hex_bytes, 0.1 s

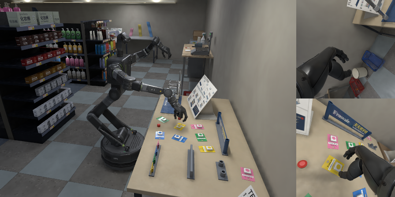R 248 751 1346, 0 100 0, 84 0 -54, 53, tips 15 13 125, 23 81 126, 7 80 125, -10 40 66, -21 39 59. L 214 474 2258, 22 88 43, -89 0 46, 32, tips 15 -23 124, 24 -70 125, 6 -71 125, -10 -40 66, -21 -39 59. Base. Camera 827, 0 40 92, 100 -1 0

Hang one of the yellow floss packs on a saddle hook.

7FB80580C8078077FE72E800800800800800800800800800800800800800800800800800800800800800AAA800800800800800800800800800800800800800800800800800800
